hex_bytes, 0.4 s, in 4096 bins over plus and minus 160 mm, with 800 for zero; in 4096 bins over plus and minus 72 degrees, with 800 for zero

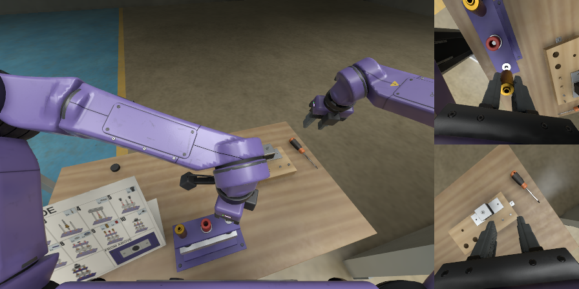R 331 389 419, 6 94 34, 99 0 -17, 38. L 32 413 138, 0 100 0, 30 -1 95, 23. Base. Head 0 50. Camera 702, 0 77 64, 100 0 0

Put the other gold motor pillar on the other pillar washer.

8008008008008008009767F47FF87A800800800FFF800800800800800
